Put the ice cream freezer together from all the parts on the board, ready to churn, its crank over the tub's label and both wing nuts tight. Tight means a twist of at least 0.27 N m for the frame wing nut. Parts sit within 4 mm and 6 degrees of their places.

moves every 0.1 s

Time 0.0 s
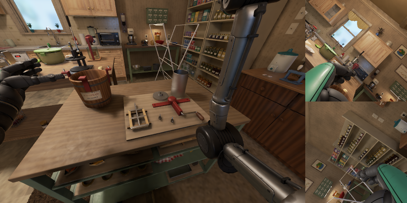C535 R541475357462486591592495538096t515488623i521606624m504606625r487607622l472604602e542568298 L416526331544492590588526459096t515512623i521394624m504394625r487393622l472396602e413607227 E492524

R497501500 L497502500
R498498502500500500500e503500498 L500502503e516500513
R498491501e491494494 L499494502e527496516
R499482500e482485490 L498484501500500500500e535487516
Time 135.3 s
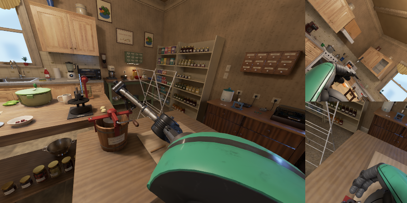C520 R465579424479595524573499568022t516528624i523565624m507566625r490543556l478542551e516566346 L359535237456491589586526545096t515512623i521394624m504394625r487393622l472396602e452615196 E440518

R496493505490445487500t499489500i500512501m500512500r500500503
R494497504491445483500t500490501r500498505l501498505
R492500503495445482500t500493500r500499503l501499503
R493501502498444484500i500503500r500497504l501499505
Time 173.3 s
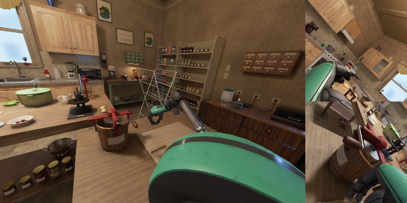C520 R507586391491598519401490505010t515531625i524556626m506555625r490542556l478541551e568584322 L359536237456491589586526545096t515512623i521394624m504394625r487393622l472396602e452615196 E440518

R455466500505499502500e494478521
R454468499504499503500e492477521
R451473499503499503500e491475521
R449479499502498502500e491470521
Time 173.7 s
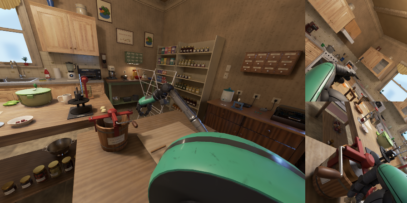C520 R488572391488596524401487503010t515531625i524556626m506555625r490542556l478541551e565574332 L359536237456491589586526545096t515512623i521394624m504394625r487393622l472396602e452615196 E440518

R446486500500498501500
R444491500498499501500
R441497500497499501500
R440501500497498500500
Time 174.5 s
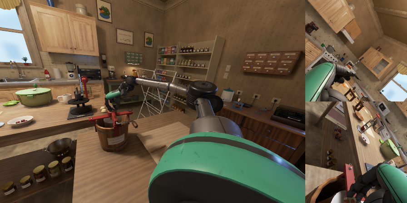C520 R442568390489598517401489500010t515531625i525555626m506555625r490543555l478542550e542526345 L359536237456491589586526545096t515512623i521394624m504394625r487393622l472396602e452615196 E440518

R439502503497499500500
R441503503497499500500
R449505502496499499500
R459508502495499498500
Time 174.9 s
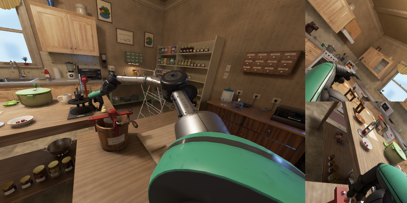C520 R419569390491599511400491499010t515531625i525555626m506555625r490543555l478542550e516521345 L359536237456491589586525545096t515512623i521394624m504394625r487393622l472396602e452615196 E440518

R472511503495500497500
R483514504495500495500
R491516504494500494500
R495515503495500495500
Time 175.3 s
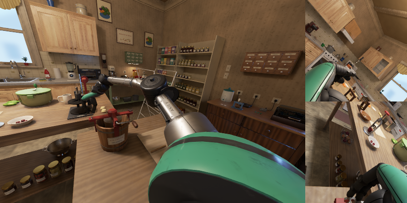C520 R411574390497600503400498499010t515531625i525555626m506555625r490543555l478542550e501526342 L359536237456491589586526545096t515512623i521394624m504394625r487393622l472396602e452615196 E440518

R496510503497500497500
hold
hold
hold
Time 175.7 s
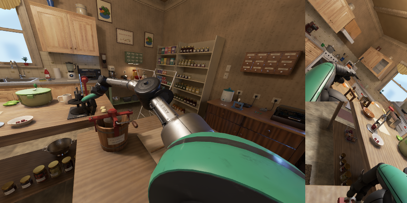C520 R411576390500600500400500499010t515531625i525555626m506555625r490543555l478542550e498528342 L359536237456491589586526545096t515512623i521394624m504394625r487393622l472396602e452615196 E440518

hold
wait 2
R497501504t503513497i497492497
hold
hold
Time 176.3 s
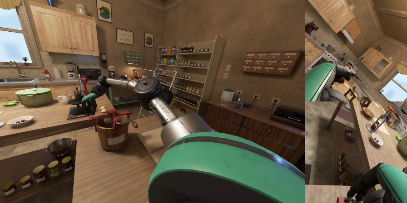C520 R411576390500600500400500499010t516530625i524555626m506555625r490543555l478542550e497529341 L359536237456491589586526545096t515512623i521394624m504394625r487393622l472396602e452615196 E440518

hold
hold
hold
Re512498504
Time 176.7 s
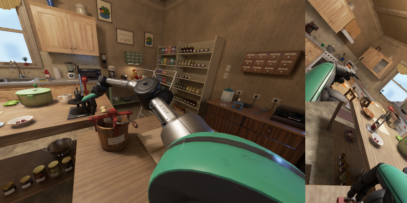C520 R411576390500600500400500499010t516530625i523555626m506555625r490543555l478542550e497529341 L359536237456491589586526545096t515512623i521394624m504394625r487393622l472396602e452615196 E440518

hold
Re510499505
hold
Rt501514496m500496498
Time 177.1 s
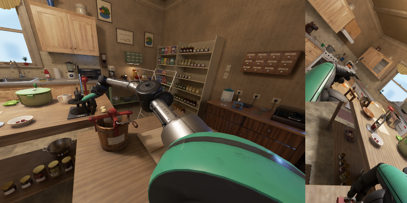C520 R411576390500600500400500499010t516530625i523555626m506555625r490543555l478542550e498531342 L359535237456491589586526545096t515512623i521394624m504394625r487393622l472396602e452615196 E440518

hold
hold
hold
R500501504500501500500 B500500502
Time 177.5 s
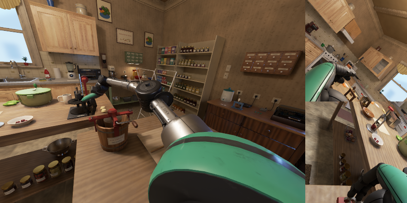C520 R411576390500600500400500499010t515530625i523555626m506555625r490543555l478542550e498531342 L359536237456491589586526545096t515512623i521394624m504394625r487393622l472396602e452615196 E440518

R504501506 B500501504
R508501509499502500500 B499502507
R511502511 B499502510
R513501512500502499500 B499502513
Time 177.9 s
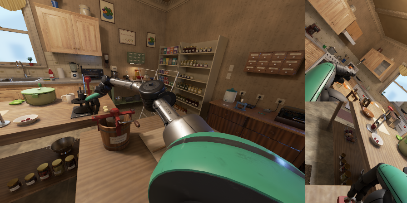C520 R415576393500600499400500502010t515530625i523555626m506555625r490543555l478542550e501531344 L359536237456491589586526545096t515512623i521394624m504394625r487393622l472396602e452615196 E440518

R516501515500503499500 B499503515
R519502518500504500500 B498503518
R522501518500504500500 B498503520
R525501518500504500500 B498504522
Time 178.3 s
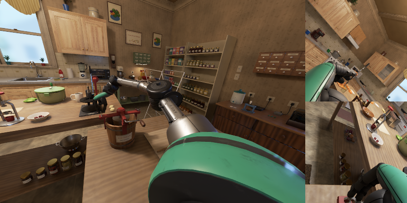C520 R424576399500600500400500507010t515530625i523555626m506555625r490543555l478542550e508530346 L359536237456491589586526545096t515512623i521394624m504394625r487393622l472396602e452615196 E440518

R527501520500505500500 B498504523
R527502519500505499500 B498504524
R528501519500505499500 B498504524
R529501519500505500500 B498505524
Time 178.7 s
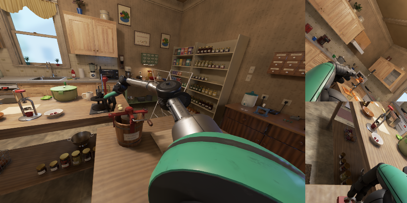C520 R437576406500600500401500514010t515530625i523555626m506555625r490543555l478542550e517530347 L359536237456491589586526545096t515512623i521394624m504394625r487393622l472396602e452615196 E440518

R530501518500505500500 B498504524
R530501516499504500500 B498504524
R529501516499504500500 B498504523
R527502515500504499500 B498504521
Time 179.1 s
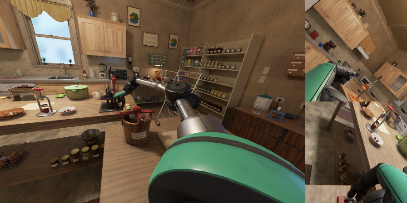C520 R450576412500600499402500521010t515530625i523555626m506555625r490543555l478542550e526531348 L360536236456491589586526545096t515512623i521394624m504394625r487393622l472396602e453615196 E440518

R524501513500504499500 B498504519
R522501511500503500500 B498504518
R520501510500503500500 B499503516
R515501508500503500500 B499502513
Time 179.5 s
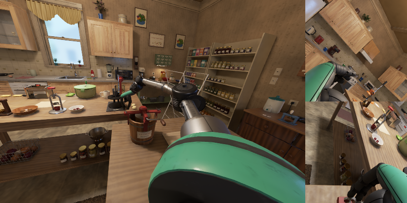C520 R459576416500600500403500525010t515530625i523555626m506555625r490543555l478542550e533532348 L360536236456491589586526545096t515512623i521394624m504394625r487393622l472396602e453615196 E440518

R512502507 B499502510
R508503505 B499501507
R504501502500501500500 B500501504
R501501502t500514496i499492497
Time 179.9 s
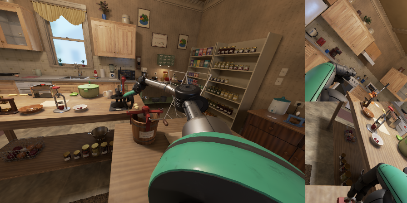C520 R463576417500600500404500527010t515531625i523555626m506555625r490543555l478542550e535532347 L360535236456491589586526545096t515512623i521394624m504394625r487393622l472396602e453615195 E440518

hold
hold
hold
hold
R499503502
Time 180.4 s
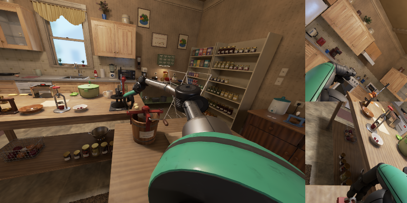C520 R463576417500600500404500527010t514531625i524555626m506556625r490543555l478542550e535532347 L360536236456491589586526545096t515512623i521394624m504394625r487393622l472396602e454615195 E440518

R499506502499500501500
R499507502t503513496
R499508503499500501500
R499507503499500501500
